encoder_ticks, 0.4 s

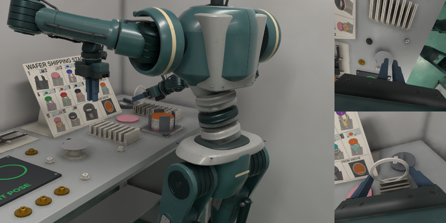R joints 47 42 -71 86 4 -25 -117, 632 -174 78, 84 31 -44, 35 -94 0, 98. L joints 114 60 -119 128 -86 77 -5, 351 233 193, -1 0 -100, -94 -35 1, 12. Torso joints 486. Base. Camera -782 848 533, 74 -61 -29, -63 -77 4
2581,2524,1238,3028,2089,1768,719,98,3340,2731,695,3507,1074,2921,1996,12,486,0,0,2048

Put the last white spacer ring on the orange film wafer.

2758,2572,1099,3143,2387,1602,606,94,3340,2731,695,3507,1074,2921,1995,12,486,0,0,2048
